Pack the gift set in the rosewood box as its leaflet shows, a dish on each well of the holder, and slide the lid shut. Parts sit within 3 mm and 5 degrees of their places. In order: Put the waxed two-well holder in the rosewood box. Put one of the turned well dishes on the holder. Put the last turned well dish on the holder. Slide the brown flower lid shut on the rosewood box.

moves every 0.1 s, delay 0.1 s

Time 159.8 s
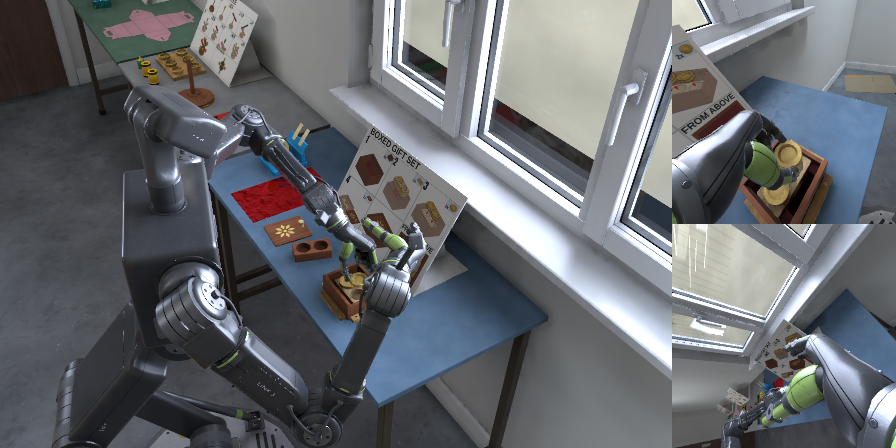C539 R531713508463496593583544534096t515488623i521606624m504606625r487607622l472604602e494772436 L517794556499591458400503508025t515482624i515427625m507456563r490458556l478458551e443729631

L499521499
L500520500
L499516500
L499510500t500486497i502513497m500499500r500499499
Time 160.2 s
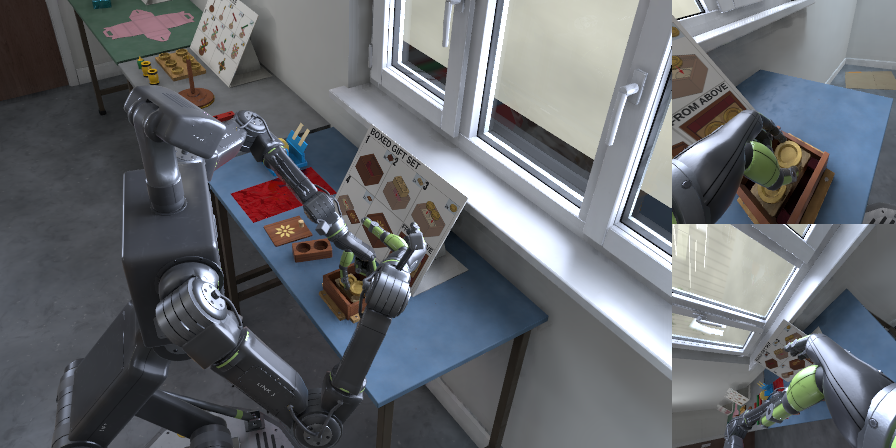C539 R531713508463497593583544534096t515488623i521606624m504606625r487607622l472604602e494772436 L517803556498591459400501508025t515482624i515427625m507456563r490458556l478458551e444734629

L499504500
hold
L499501500
hold
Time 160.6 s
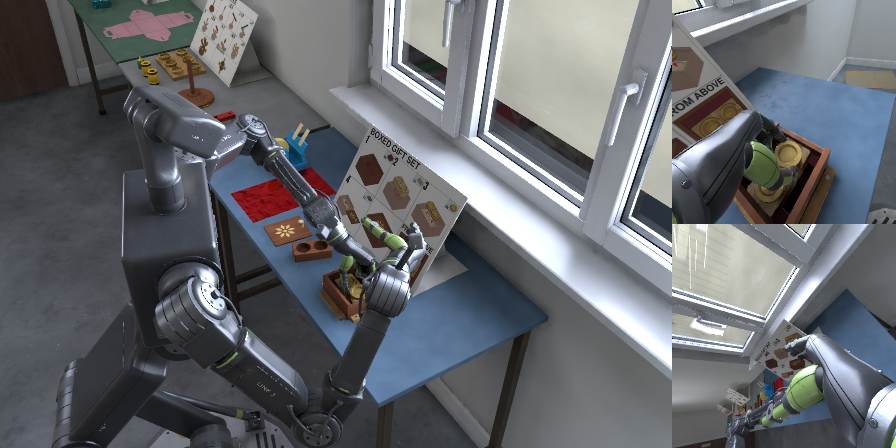C539 R531713508463497593583544534096t515488623i521606624m504606625r487607622l472604602e494772436 L517805556498591459400502508026t515482624i515427625m507455563r490457556l478458551e444735629

Lt499490499i501510499
Lt500496500i500503500
Lt500501500i500499500
Lt500503500i500497500
Lt500505500i500495500
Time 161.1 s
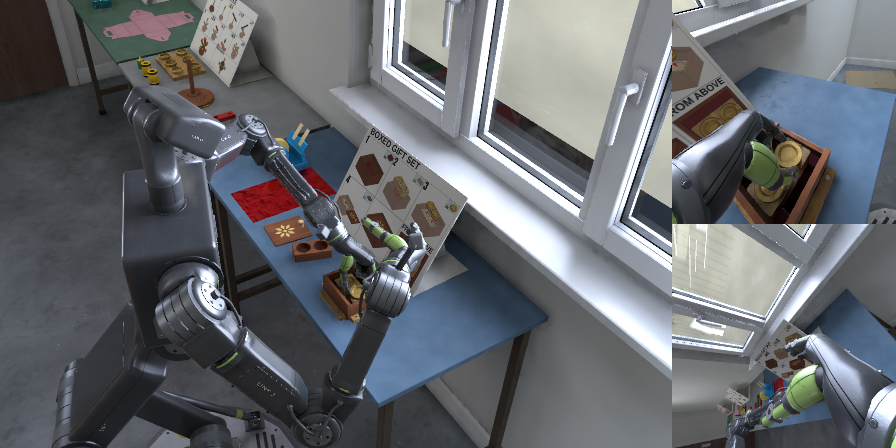C539 R531713508463496593583544534096t515488623i521606624m504606625r487607622l472604602e494772436 L517805556498591459400502508028t516483624i515426626m507455563r490457556l478458551e444735629

Lt499505500i500494500m500501505r500502504l500501504
Lt499505500i500496500m500501506r500501503l500501503
Lt498505500m500500506r500502507l501502506
L498499499t498505500m500500506r500501504l500500503
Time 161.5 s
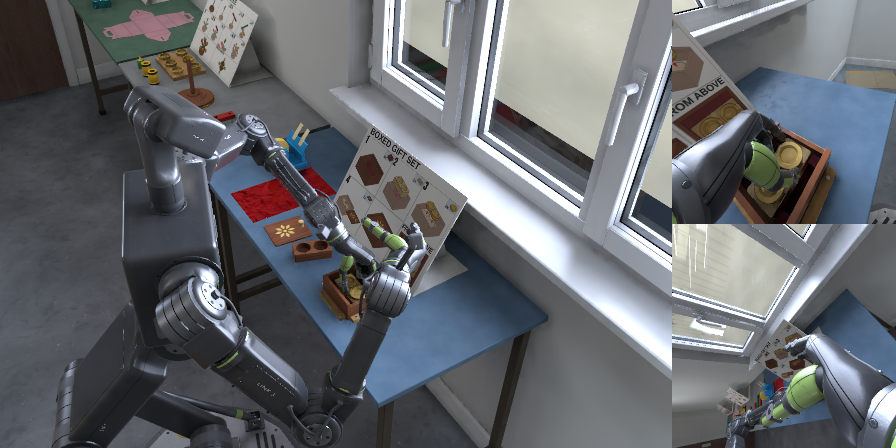C539 R531713508463496593583544534096t515488623i521606624m504606625r487607622l472604602e494772436 L517805556498591459400502508033t516486624i515420626m507456568r490459559l478459554e444735629

L498490499m500501505l500500503
L498478501t499500500r500500502l500500502
L495472508504498501500t500498500m499500502r500500502e495481506
L490474516508496502500t500497500r500500502e490479508
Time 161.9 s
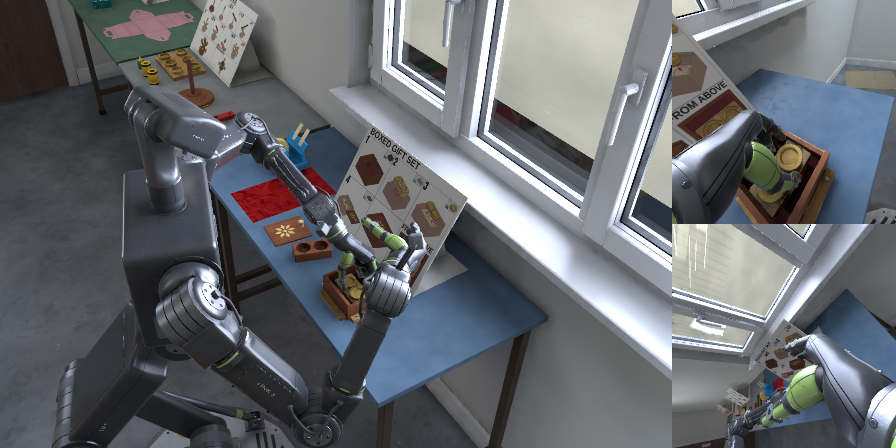C539 R531713508463496593583544534096t515488623i521606624m504606625r487607622l472604602e494772436 L517799556498591459400501507036t515489624i515420626m507457573r490460563l478460558e442730631

L484481527511494503500m500500501r500500502l501500501
L478489537513493504500r500500502
L476494542514492504500
L475498543515492504500l500501501
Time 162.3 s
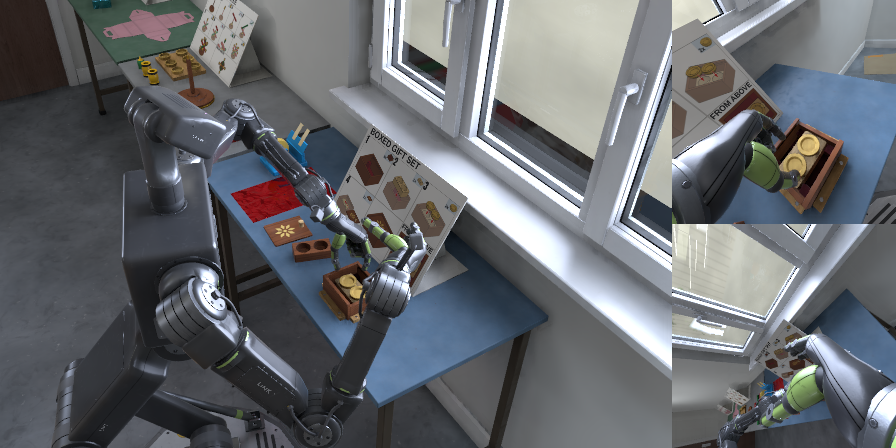C539 R531713508463496593583544534096t515488623i521606624m504606625r487607622l472604602e494772436 L510793570497597475400497498034t515487624i515420626m506457574r490460565l479460559e432724635

L475500543515492504500
L476501543515492504500
L476502543515492504500
L476503542515493504500
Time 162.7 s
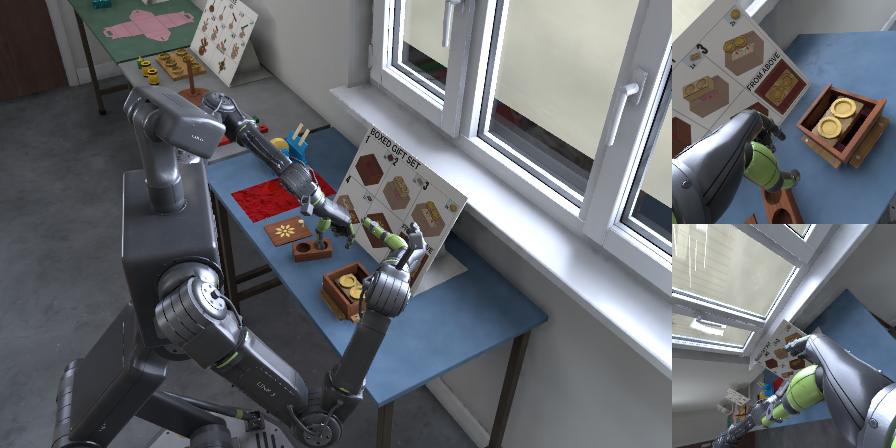C539 R531713508463497593583544534096t515488623i521606624m504606625r487607622l472604602e494772436 L499793590494600496401494484034t515487624i515420626m506457574r490460566l478461560e420721637

L476504543515493504500
L476505543515492504500
L476505543515492504500
L476506542515492504500
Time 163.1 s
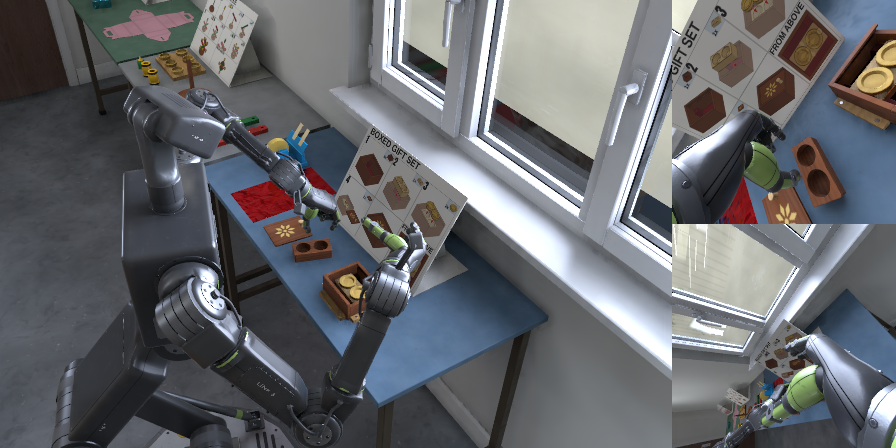C539 R531713509463497593583544534096t515488623i521606624m504606625r487607622l472604602e494772436 L489795610488598517404493472034t515487624i515420626m506457574r490460566l478461560e411720637

L477508541515492504500
L478510539514492504500
L483512530512494503500
L489512519509496502500
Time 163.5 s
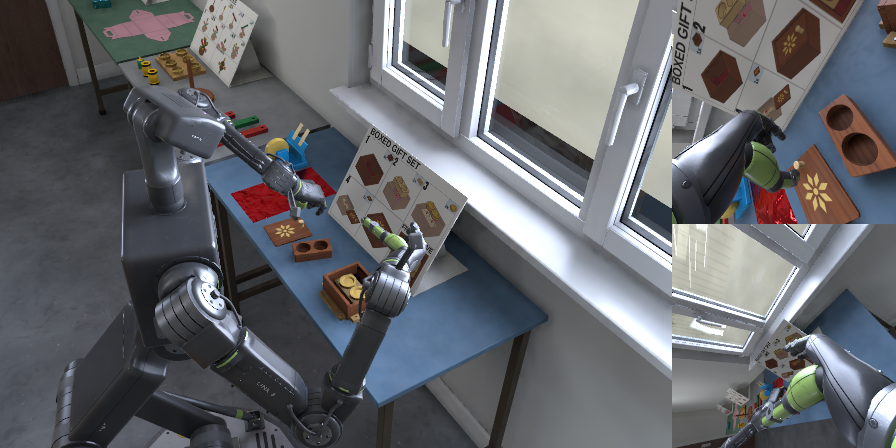C539 R531713509463497593583544534096t515488623i521606624m504606625r487607622l472604602e494772436 L480799629480592535409495460034t515487624i515420626m506457574r490460566l478461560e407720636

L495507508505498501500
hold
hold
hold
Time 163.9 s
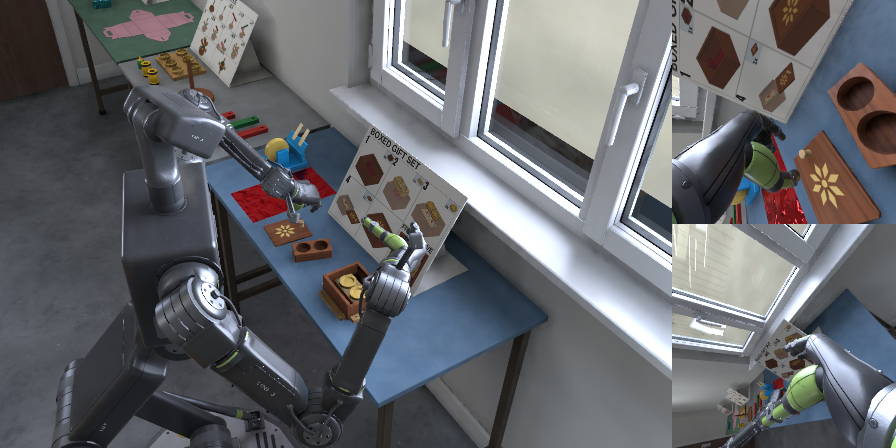C539 R531713509463497593583544534096t515488623i521606624m504606625r487607622l472604602e494772436 L478802632478589540410497457034t515487624i515420626m506457574r490460566l478461560e408720636

hold
hold
L498508499t500489500i500511500
L497518499500499501500t500496500i500504500m500500499e511504501
L497521499t500497500i500504500m499500500e513504501
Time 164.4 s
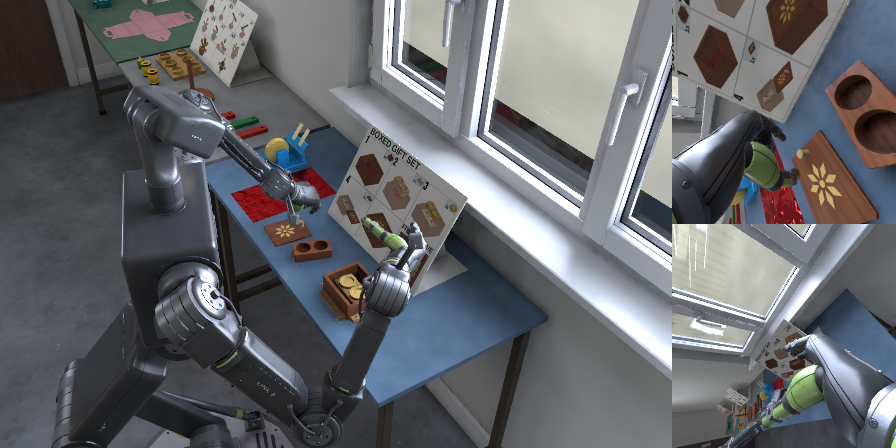C539 R531713509463497593583544534096t515488623i521606624m504606625r487607622l472604602e494772436 L477806632477589540410496457024t515481624i515426626m506457574r490460566l478461560e410721637

L499517499t500497500i500504500
L499510498
L499503499
Lt501500500m501500500
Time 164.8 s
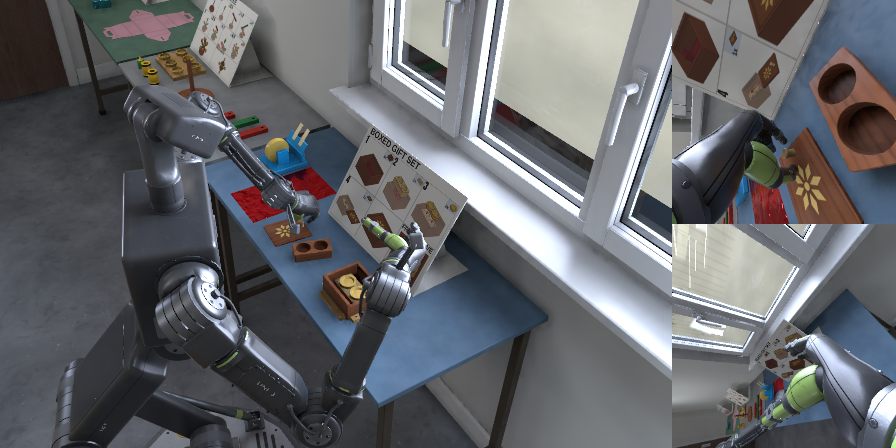C539 R531713509463497593583544534096t515488623i521606624m504606625r487607622l472604602e494772436 L477811632477589540410496456020t515478624i515430626m506457574r490460566l478461560e413723637

Lt501495499i501507498m501500499r500500499l501500499
Lt500497500i500501500m501500500r500500501l501500500
Lt500497499i500504499r500500499
Lt500494499i500506499m500500498r500500498l500499498
L500498499t500501500i500498500m499500501r500499500l500499500
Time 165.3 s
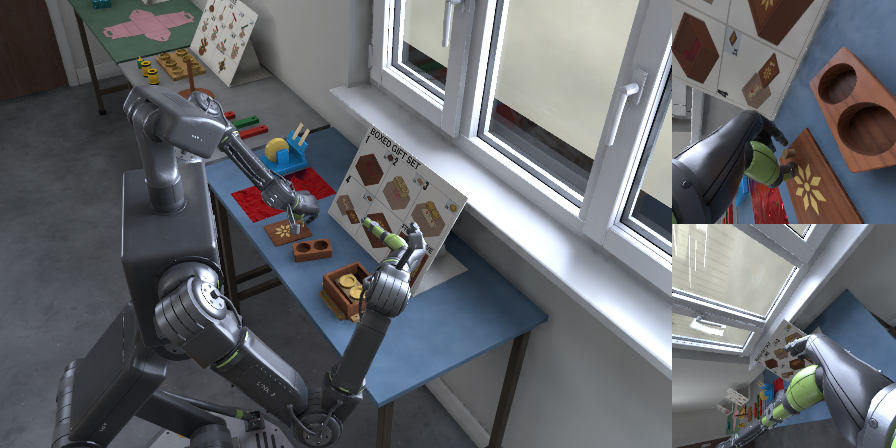C539 R531713509463497593583544534096t515488623i521606624m504606625r487607622l472604602e494772436 L477811632477589539410496456015t515475624i515433625m507457574r490460566l479461559e413723637

Lr500500501l500500501
hold
Lt500501501
hold
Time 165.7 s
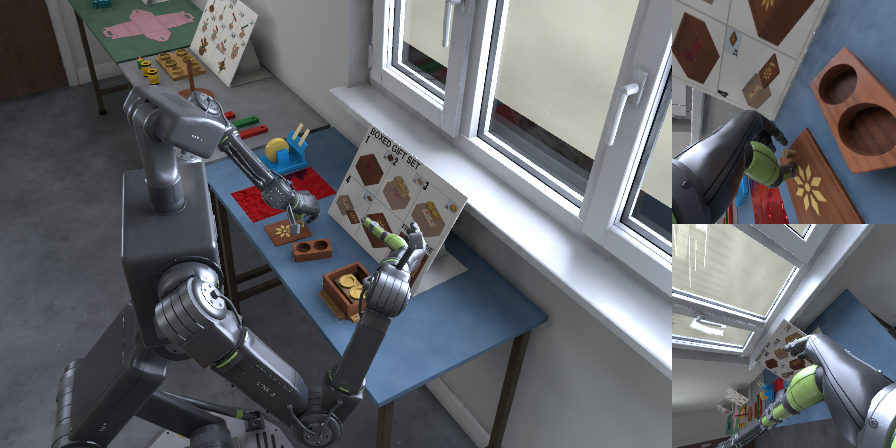C539 R531713509463497593583544534096t515488623i521606624m504606625r487607622l472604602e494772436 L477811632477589539410496456017t515476624i516431625m506457575r490460566l479461560e413723637

Lt500495500i499504500
L499499498t500494500
hold
Lt500496500i500505500
Lt500496500
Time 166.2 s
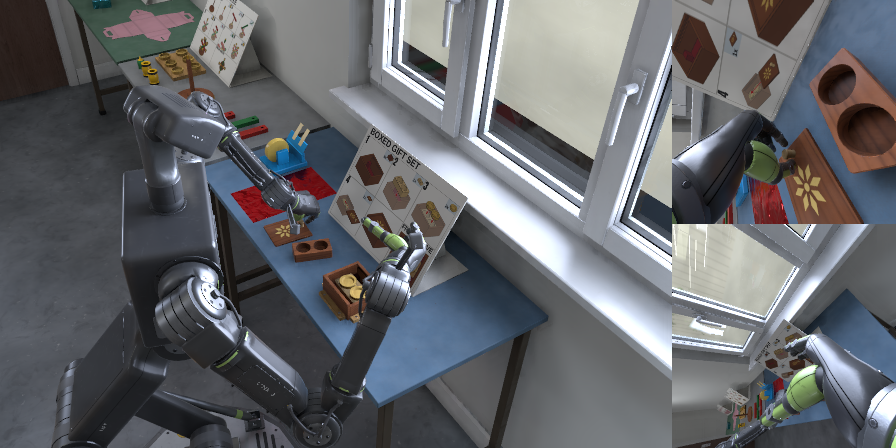C539 R531713509463497593583544534096t515488623i521606624m504606625r487607622l472604602e494772436 L477811632477589539410496456010t515470624i515434625m506457575r490460566l479461560e413723637

Lt500496500i501505500
Lt500496500i501505500
Lt500496500i501505500
Lt500495500i500505500
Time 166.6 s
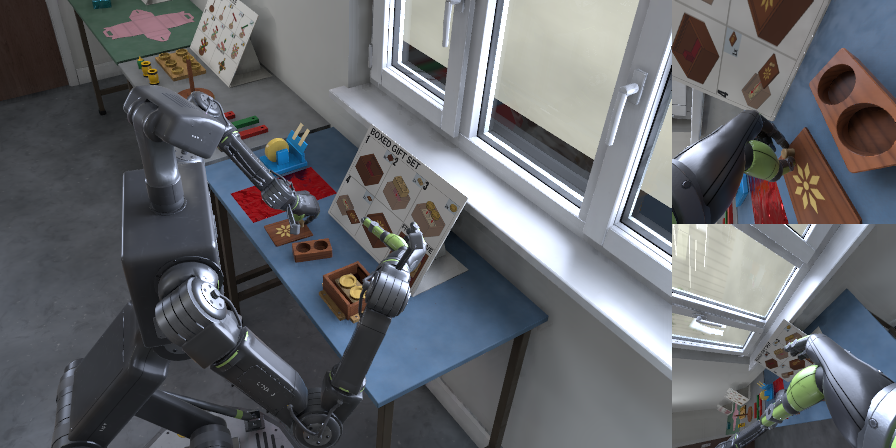C539 R531713509463497593583544534096t515488623i521606624m504606625r487607622l472604602e494772436 L477811632477589539410496456003t515467625i516439626m506457575r490460566l479461560e413723637

Lt500497499i500504499m500500499l500500499
Lt500493497i501507497m500500497r500500497l500500498
Lt500490496i501509496l501500497
Lt500494498i501505498m500500497r500500497
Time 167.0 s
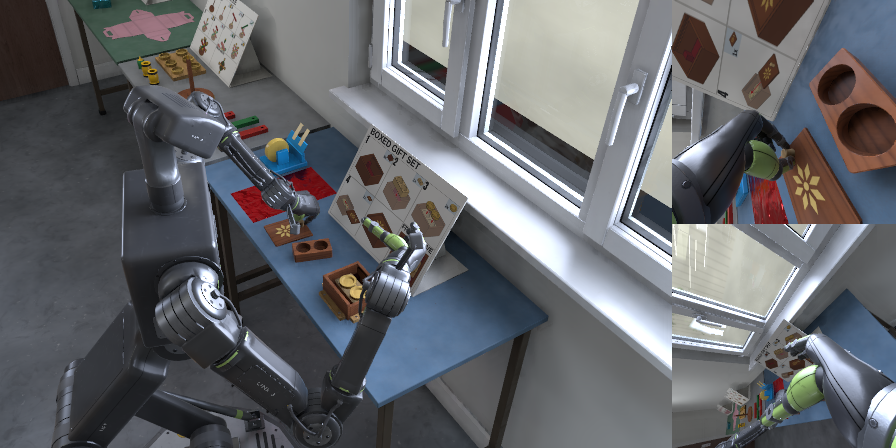C539 R531713509463497593583544534096t515488623i521606624m504606625r487607622l472604602e494772436 L477811632477589539410496456001t515465624i516441625m506457572r490460564l479461558e413723637

Lt500496499i500503499m500500497r500500497l501499497
Lm500500497r500500497
Lm500500497
Lm500500497r500499498l500499498
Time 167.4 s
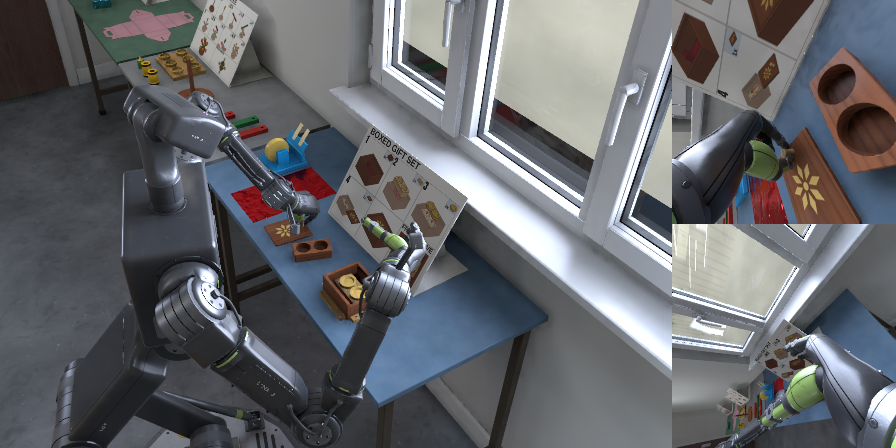C539 R531713509463497593583544534096t515488623i521606624m504606625r487607622l472604602e494772436 L477811632477589540410496456002t515466624i516441625m506456569r490460561l479460555e413723637

Lt500492498i501507498m500500497
Lt500491497i501508497m500500497r500499498l500500498
Lt500490497i501509497m500500497r500499497l500500498
Lm500500497
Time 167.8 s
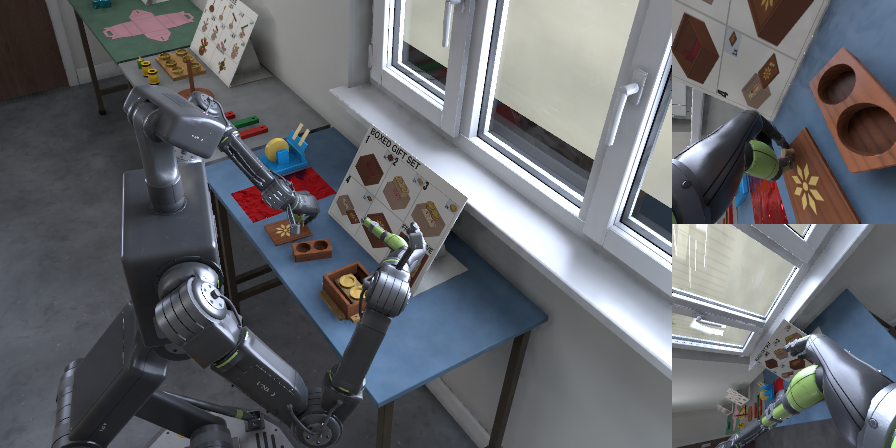C539 R531713509463497593583544534096t515488623i521606624m504606625r487607622l472604602e494772436 L477811632477589539410496456001t515465624i516441625m506456566r490459559l479460553e413723637

Lm500499498l500499498
Lm500499498r499499498
hold
Ll501502502
Ll501501502
Ll501501502
Ll501501502
hold
Ll501502501
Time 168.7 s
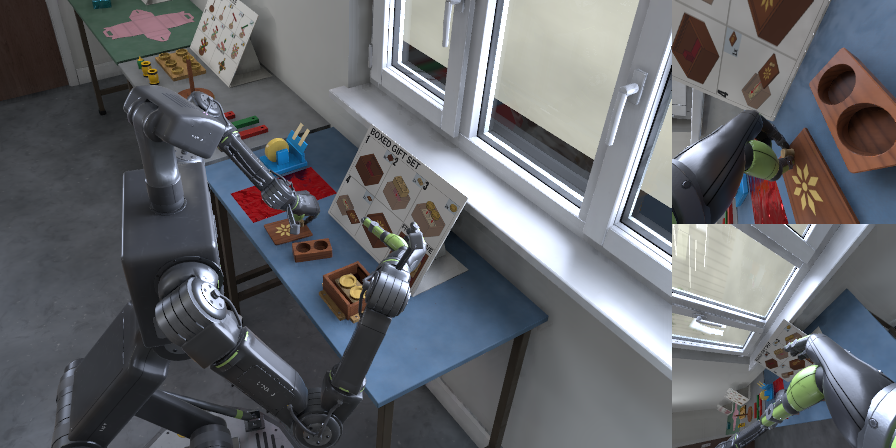C539 R531713509463497593583544534096t515488623i521606624m504606625r487607622l472604602e494772436 L477811632477589539410496456002t515465624i516441625m506455563r490458556l479462554e413723637

hold
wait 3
L500486498500501500500
L501474495500503500500
L506467484500507499500
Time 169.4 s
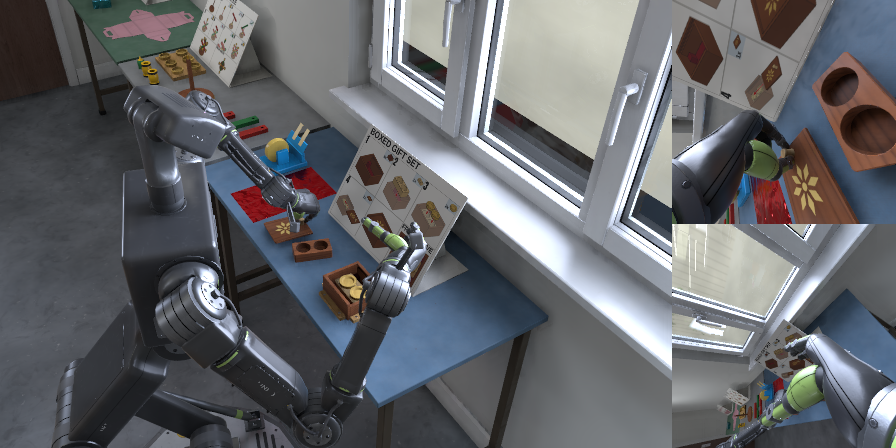C539 R531713509463497593583544534096t515488623i521606624m504606625r487607622l472604602e494772436 L478806631478589540409496458002t515465624i516441625m506455563r490458556l479462554e410721637

L513465472500512499500
L518465464500515500500
L521467460501516500500
L521469457501516500500
